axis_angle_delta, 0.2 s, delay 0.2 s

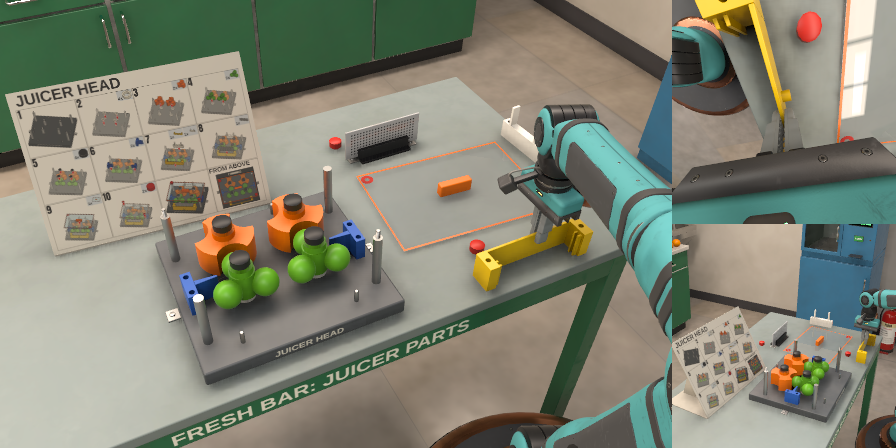R 354 -147 51, 0 0 -100, 100 -4 0, 4. Base. Camera -253 559 884, 66 -32 -68, -45 -89 -1

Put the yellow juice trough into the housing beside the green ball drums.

position: 0.2 4.7 5.4; rotation: -0.01 0.00 1.00 17.5; gripper: 0.0
base: 0.0 0.0 0.0
